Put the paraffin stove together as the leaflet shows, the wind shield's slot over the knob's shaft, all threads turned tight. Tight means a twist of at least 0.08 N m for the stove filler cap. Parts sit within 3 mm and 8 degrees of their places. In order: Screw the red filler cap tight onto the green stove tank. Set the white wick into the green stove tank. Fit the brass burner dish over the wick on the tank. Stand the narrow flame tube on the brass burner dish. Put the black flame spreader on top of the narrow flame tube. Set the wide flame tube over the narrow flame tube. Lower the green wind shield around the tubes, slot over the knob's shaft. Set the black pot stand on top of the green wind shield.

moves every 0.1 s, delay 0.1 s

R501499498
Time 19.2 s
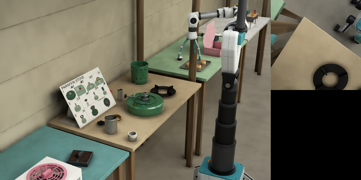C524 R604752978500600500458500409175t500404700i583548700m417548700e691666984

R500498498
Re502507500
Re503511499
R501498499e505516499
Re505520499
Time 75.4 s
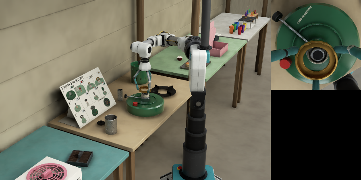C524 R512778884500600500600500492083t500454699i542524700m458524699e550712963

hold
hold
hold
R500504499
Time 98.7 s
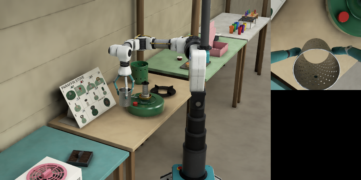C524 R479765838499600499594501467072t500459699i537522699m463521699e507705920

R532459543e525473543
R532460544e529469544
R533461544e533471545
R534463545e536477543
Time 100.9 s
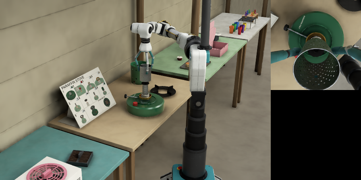C524 R513744884500600500594500467072t500458699i538522699m463522699e547691963

R501542500
R501550499
R501552499e509518504
R501547499e508515503
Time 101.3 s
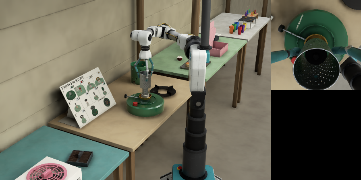C524 R512759885500600500594500467072t500458699i538522699m463521699e549696964

R502539499
R502526498
R502516498
R501509498
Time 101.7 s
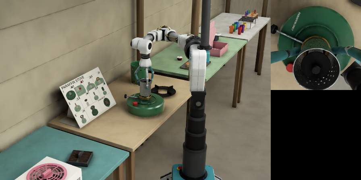C524 R513772885500600500594500467072t500458699i538522699m463521699e550701964

R501506499
R501504499
hold
hold
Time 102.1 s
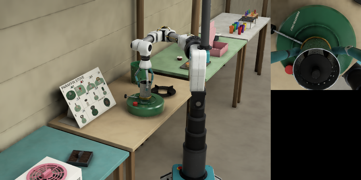C524 R513774885500600500594500467072t500458699i538522699m463521699e550702964

hold
R501501498t500508499i488494498m510494499
R501503498t500503500i496498500m503498500
R501504499t500499500i501500500m499500500
Rt500498500i502500500m499501500
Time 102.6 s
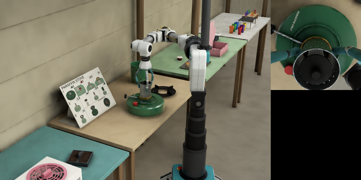C524 R513775885500600500594500467074t500458699i538522699m462522700e550702964

R501500499t500498500i502501500m499501500
Rt500498500i502501500m499501500
Rt500494500i505503500m496503500
Rt500494500i504502500
hold
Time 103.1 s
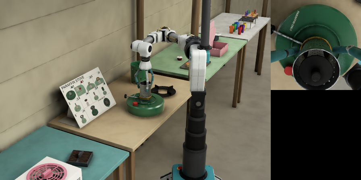C524 R513776885500600500594500467080t500454699i541523699m460523699e550703964

hold
R501487499m499500500
R501474499
R501456501
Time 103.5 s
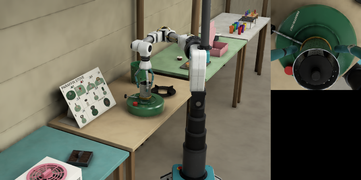C524 R512774885500600500594500467087t500450699i543525699m457525699e550703964

R500447507t500497500i502502500m498501500
R499448524t500492500i507504500m493504500
R498458543t500487500i512507500m488507500
R497472559t500484500i514508500m485508500
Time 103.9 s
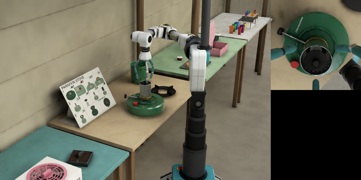C524 R512758889500600500594500467097t500444699i548527700m453527700e552697965

R497483567t500483500i515509500m485509500
R496492570t500483500i515509500m485509500
R496497571t500485500i514508500m487508500
R496500570
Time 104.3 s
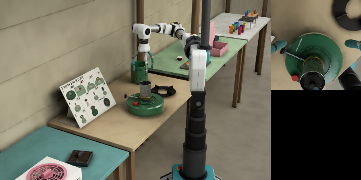C524 R511753912500600499594500467142t500422699i567539700m433539700e571696972

R496501570
R496503570
R496505570
R496507570
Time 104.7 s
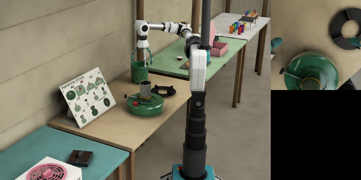C524 R509754936500600499594500467155t500416699i573542700m428542700e586696974

R496507569
R496508569
R496509570
R496510569
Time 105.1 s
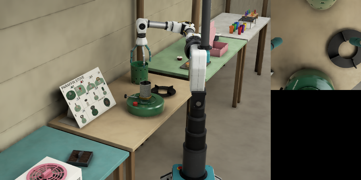C524 R507757960500600499594500467155t500416699i573542700m428542700e594696975

R496511569
R496511569
R496512568
R496513566
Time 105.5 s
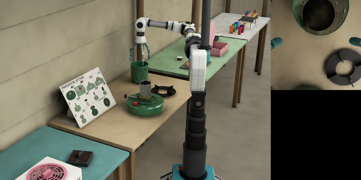C524 R506761984500600499594499467155t500416699i573542700m428542700e595696975

R496513563
R497513553
R498512542
R499513526
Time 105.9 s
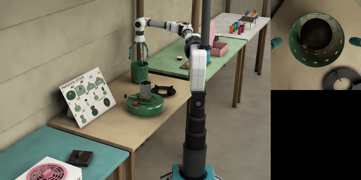C524 R504766999500600499594500467155t500416699i573542700m428542700e590697975

R501513515
R501510505
R501504501501500500500
hold
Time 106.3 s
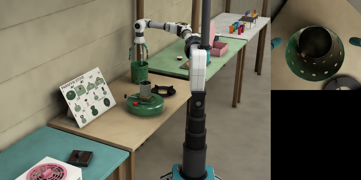C524 R504770999500600500594500467155t500416699i573542700m428542700e587698975

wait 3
R501498498
R500498497
hold
hold
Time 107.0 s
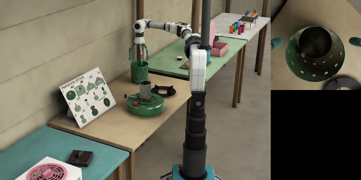C524 R504770999500600500594500467155t500416699i573542700m428542700e587698975

hold
hold
R501505499
R500513499
R501521499
